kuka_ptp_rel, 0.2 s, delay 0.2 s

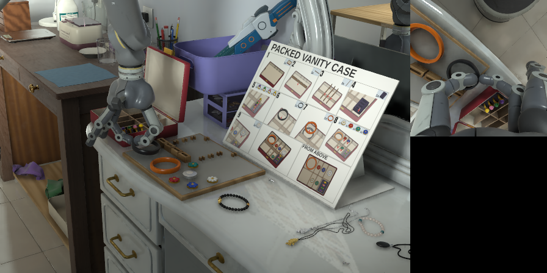R joints -2 42 31 112 -47 41 -90, 503 233 36, 0 0 -100, -72 69 0, 2, tips 0 -15 158, 30 107 170, 0 11 159, -30 103 172. Torso joints 744. Camera 101 -1038 613, 39 83 -39, 91 -42 2

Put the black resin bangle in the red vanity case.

PTP_REL {A1 1.20, A2 -2.13, A3 1.53, A4 -0.01, A5 1.22, A6 2.40, A7 -2.15}
GRIP(0.0)
SET_index({index_x 0.0, index_y -1.5, index_z 0.6})
